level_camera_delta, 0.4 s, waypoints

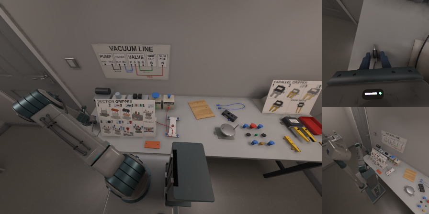R -571 764 505, -10 92 39, 96 -1 28, 30. Base. Head -87 48. Camera 789, 0 75 66, 100 0 0

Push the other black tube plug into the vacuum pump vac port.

R500507500500500500500 B500500500 E500500
